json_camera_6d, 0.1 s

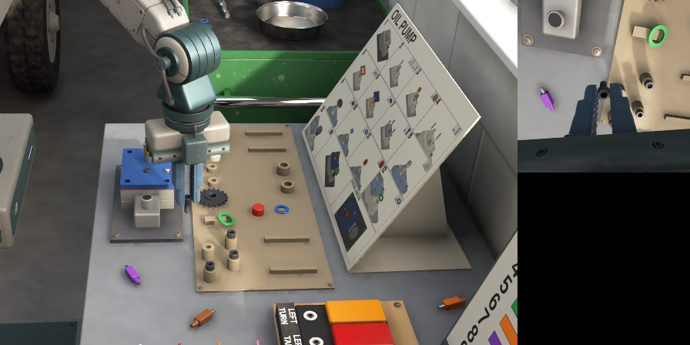R -105 32 1200, -5 85 53, 93 -15 32, 12. Base. Camera 766, 5 -84 -53
{"arm": {"position": [-0.105, 0.032, 1.200], "rotation": [-0.354, -0.512, 0.783, 0.934, -0.150, 0.324], "gripper": 0.012}, "base": [0.000, 0.000, 0.000]}

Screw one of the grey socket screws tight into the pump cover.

{"arm": {"position": [-0.152, 0.005, 1.235], "rotation": [-0.457, -0.498, 0.737, 0.888, -0.202, 0.413], "gripper": 0.000}, "base": [0.000, 0.000, 0.000]}
